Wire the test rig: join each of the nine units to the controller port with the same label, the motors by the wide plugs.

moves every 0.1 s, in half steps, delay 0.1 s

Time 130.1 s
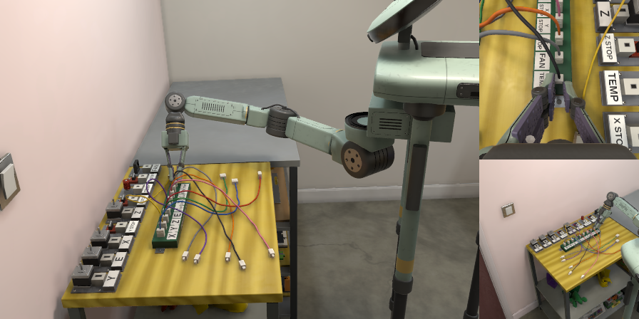C525 R440676603499582443400500502012e529643631

R499502498
R500496500
hold
hold
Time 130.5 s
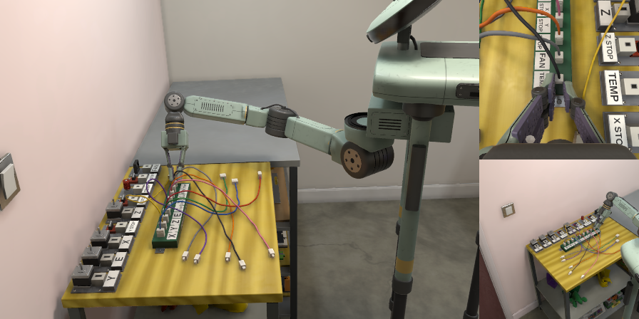C525 R440675603500583444400501502012e528643630

R500496500500500500510
R500496500500500500508
hold
hold
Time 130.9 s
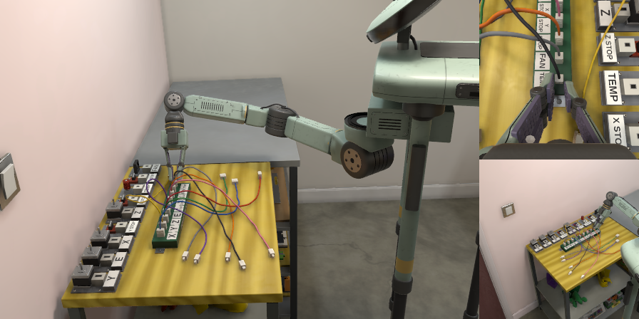C525 R440675603500583444400501502018e528642630

R500502500
hold
hold
R500494504e504490500
R500484511503500501500
